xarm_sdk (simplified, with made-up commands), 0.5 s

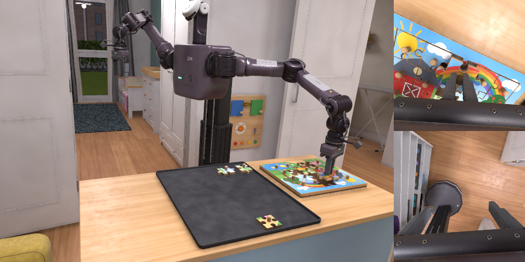R 367 -248 384, 0 0 -100, 0 -100 0, 110. L -83 705 69, 0 0 -100, 100 0 0, 11. Base. Camera 1079 1181 547, -64 -72 -28, -76 65 5
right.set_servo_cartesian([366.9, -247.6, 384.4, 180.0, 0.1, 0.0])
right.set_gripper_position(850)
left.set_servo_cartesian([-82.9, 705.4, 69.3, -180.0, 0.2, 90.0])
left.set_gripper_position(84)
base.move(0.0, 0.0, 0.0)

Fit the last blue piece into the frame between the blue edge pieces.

right.set_servo_cartesian([367.0, -247.5, 384.4, 180.0, 0.1, 0.0])
left.set_servo_cartesian([-82.1, 704.5, 56.6, -180.0, 0.2, 89.8])
left.set_gripper_position(0)
